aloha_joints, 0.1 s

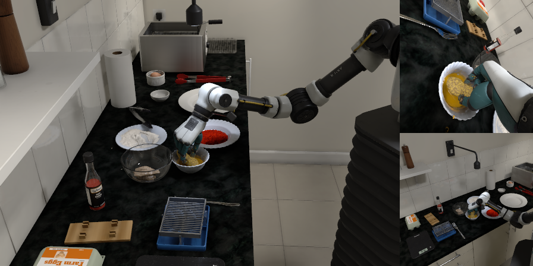R joints 29 26 80 37 -72 -31, 582 -393 41, 9 -11 -99, 91 41 4, 13, tips 15 27 124, 15 67 125, 6 44 67, -10 41 59, -21 41 54. Torso joints 428. Base. Camera 1047 695 818, -37 -78 -50, -90 44 -3
[0.512, 0.458, 1.405, 0.640, -1.263, -0.544, 0.14, 0.015, 0.027, 0.124, 0.015, 0.067, 0.125, 0.006, 0.044, 0.067, -0.010, 0.041, 0.059, -0.021, 0.041, 0.054, 0.428, 0.000, 0.000, 0.000]

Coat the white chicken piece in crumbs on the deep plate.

[0.567, 0.522, 1.441, 0.751, -1.390, -0.474, 0.00, 0.015, 0.031, 0.123, 0.016, 0.063, 0.124, 0.006, 0.044, 0.067, -0.010, 0.041, 0.059, -0.021, 0.040, 0.055, 0.428, 0.000, 0.000, 0.000]
